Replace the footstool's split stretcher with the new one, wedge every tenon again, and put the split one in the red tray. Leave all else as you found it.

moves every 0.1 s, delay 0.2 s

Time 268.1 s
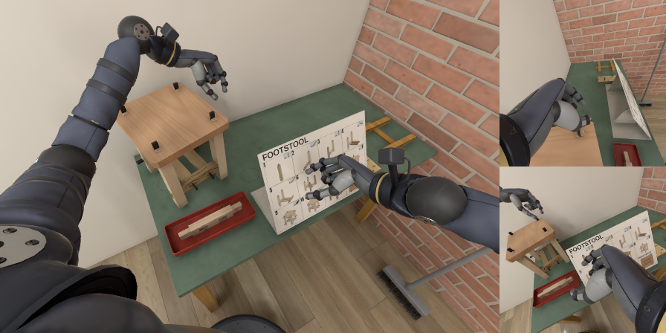C551 R537603326423563507516509598037t515511624i516582626m506543574r490540566l479539560e631561247 L482588391542588477436510424011t515472625i515435626m507457574r490460566l478461559e414585321 E522551

B500500582
B500500581
B500500578
B500500573
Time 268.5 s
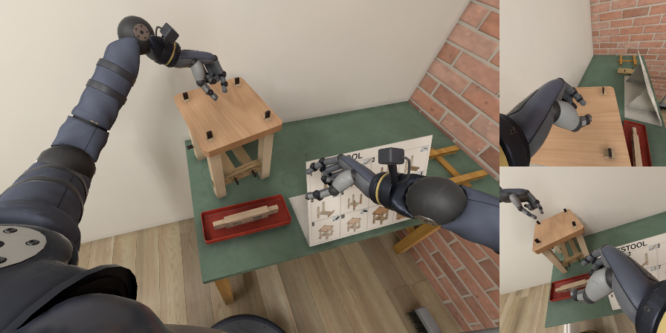C551 R537604326423563507516509598037t515511624i516582626m506543574r490540566l479539560e631561247 L482588391542588477436510424011t515472625i515435626m507457574r490460566l478461559e414585321 E522551

B500500568
B500500561
B500500554
L501500500 B500500546
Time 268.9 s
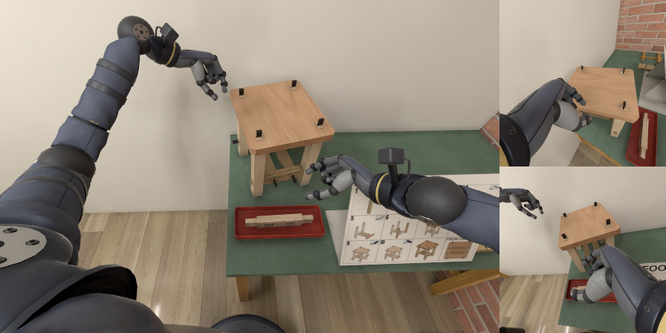C551 R537603326423564507516509598037t515511624i516582626m506543574r490540566l479539560e631561247 L482588391542588477436510424011t515472625i515435626m507457574r490460566l478461559e414585321 E522551

B500500538
R502500499 L502499500 B500500528
B500500518
L502500499 B500500508
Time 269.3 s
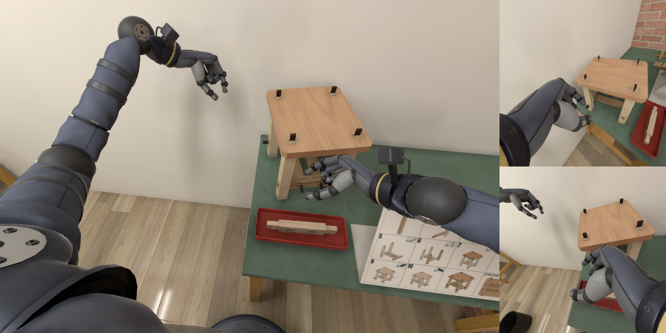C551 R537603326423564507516509598037t515511624i516582626m506543574r490540566l479539560e631561247 L482588391542588477436510424011t515472625i515435626m507457574r490460566l478461559e414585321 E522551

L502500499
hold
hold
hold
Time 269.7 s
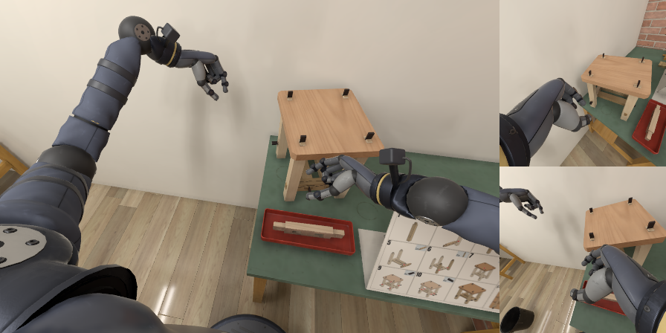C551 R537604326423564507516509598037t515511624i516582626m506543574r490540566l479539560e631561247 L482588391542588477436510424011t515472625i515435626m507457574r490460566l478461559e414585321 E522551

hold
R500503500 L500502500
R500508500e500508500 L500508500e500508500
R500515500e500516500 L500516500e500516500
R500521500e500521500 L500522500e500521500
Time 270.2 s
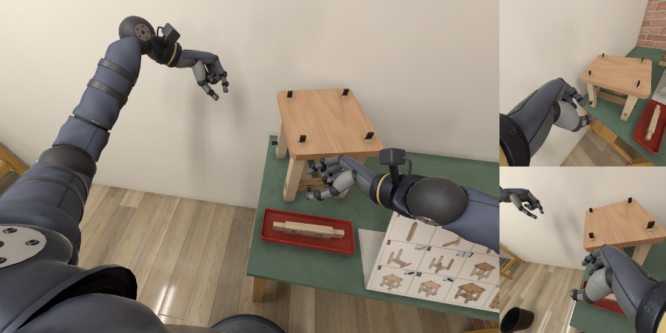C551 R537604326423564507517509598037t515511624i516582626m506543574r490540566l479539560e631562247 L482588391542588477436510424011t515472625i515435626m507457574r490460566l478461559e414585321 E522551

R500526500e500524500 L500526500e500523499
R500526500e500524500 L500525500e500523499
R500522500e500522500 L500522499e500522500
R500519500e500521500 L500520499e500521500
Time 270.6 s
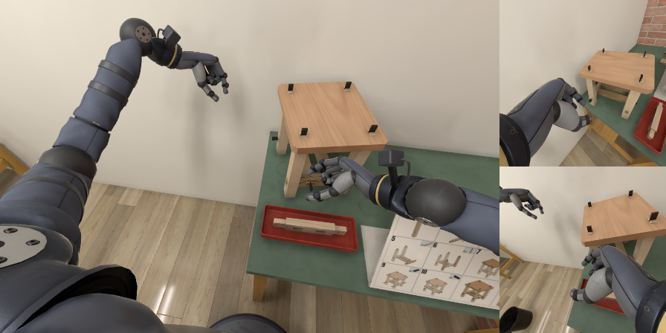C551 R537605326423563507516509598037t515511624i516582626m506543574r490540566l479539560e631562247 L482590391542588477436510424011t515472625i515435626m507457574r490460566l478461559e414585321 E522551

R500520500e500521500 L500520500e500521500
R500521500e500521500 L500520500e500521500
R500522500e500521500 L500522500e500521500
R500520500e500521500 L500521500e500521500
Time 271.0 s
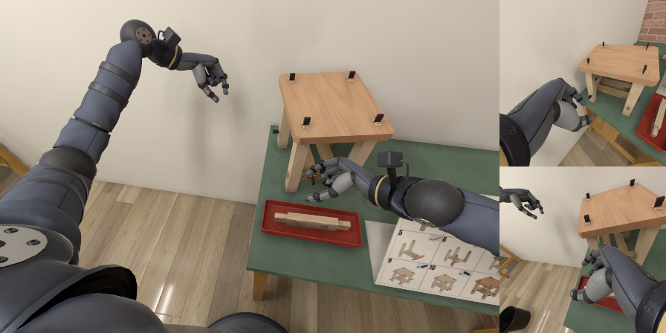C551 R537605326423563507516509598037t515511624i516582626m506543574r490540566l479539560e631562247 L482590391542588477436510424011t515472625i515435626m507457574r490460566l478461559e414586321 E522551

R500521499e500521500 L500521500e500521500
R500521499e500521500 L500521500e500521500
R500520500e500521500 L500521500e500521500
R500517500e500519500 L500517499e500520501
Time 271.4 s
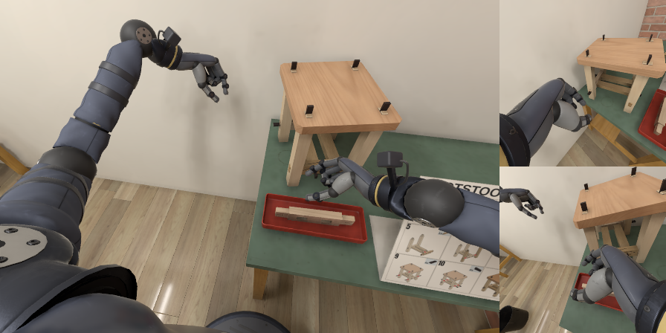C551 R537605326423563507516509598037t515511624i516582626m506543574r490540566l479539560e631562247 L482590391542588477436510424011t515472625i515435626m507457574r490460566l478461559e414586321 E522551

R500511500e501514500 L500511499e500515502
hold
hold
hold
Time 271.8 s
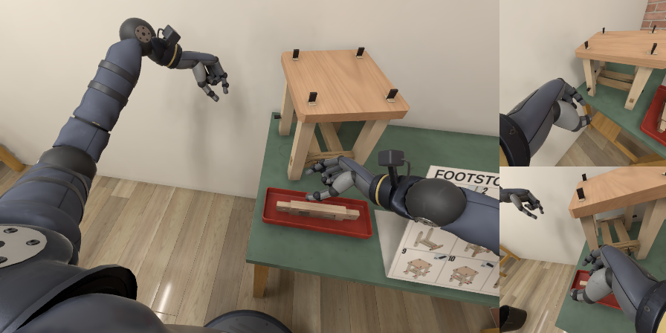C551 R537604326423563507517509598037t515511624i516582626m506543574r490540566l479539560e631562247 L482589391542588476436510424011t515472625i515435626m507457574r490460566l478461559e414585321 E522551

hold
hold
R503507504501507500500t500505500i500495500 L511504494498494495500t500504500i500496500
R507513507503515501500t500512500i500488500 L523508487495489491500t500512500i500487500
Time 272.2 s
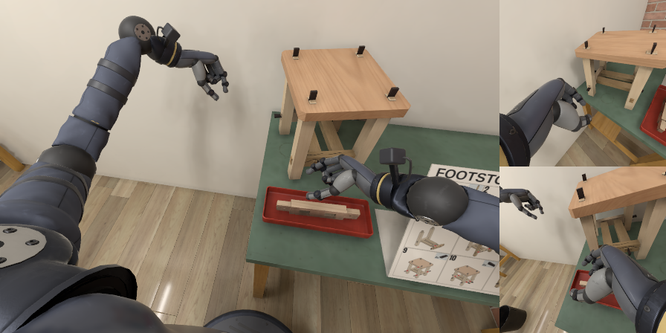C551 R537603326423563507517509598037t515511624i516582626m506543574r490540566l479539560e631561247 L482588391542588477436510424011t515472625i515435626m507457574r490460566l478461559e414585321 E522551

R508514508504519501500 L528511483494487489500t500517500i500483500
R509513509504519501500t500511500i500488500 L528510483495487488500
R508514509504519501500t499509500i499495500 L528511483495486488500
R507514509504519501500t499503500i499495500e487531498 L528511484494486489500
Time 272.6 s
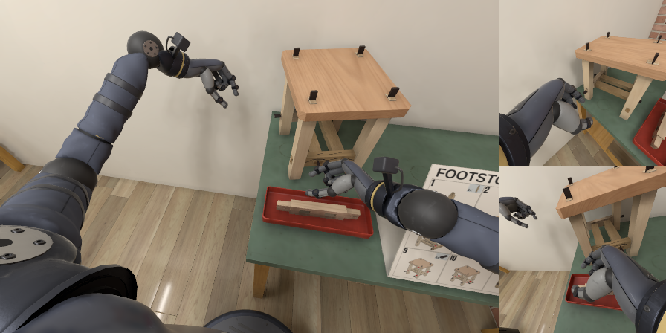C551 R539607329425563522533506594023t515520625i516573626m506543574r490540566l479539560e630572244 L490591386554581478448512415026t515481625i515424626m507457574r490460566l478461559e414591317 E522551

R507514509504519501500t500504500e485528501 L529511484494487489500
R507514510503519501500t501505498i501492498r500500499l500500499 L529510484494487488500
R507514510503519501500t500502500i500498500l500501500 L528510483494487488500
R506514509504519501500 L528511483494486489500
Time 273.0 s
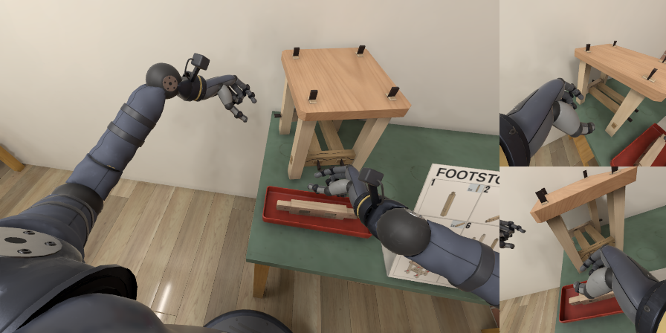C551 R543613334434560545558502582013t515527625i515566626m506543574r490540566l479539560e625584243 L503595380570569484468511406037t515489625i515418626m507457574r490460566l478461559e416601309 E522551

R506515509504519501500 L529511483494486489500
R506514510503519501500i500501500e477523507 L529510483495487489500
R506514510503519500500l500499500e476521509 L529511482495487489500
R506514510504519500500e474521509 L527510484495487489500
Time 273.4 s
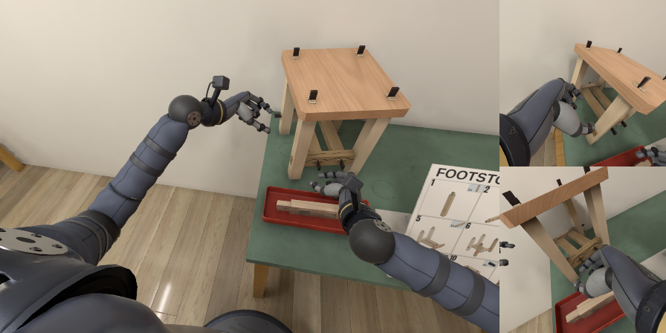C551 R547619339448556565578500563010t515529625i515564626m506543574r490540566l479540560e616597244 L516598373583555495489507401037t515489625i515418626m507457574r490460566l478461559e424613300 E522551

R506515510504519501500e473520509 L517506490496492493500
R506514510503519501500r500500501 L506502496
R505514511503519501500
R505514511503519500500
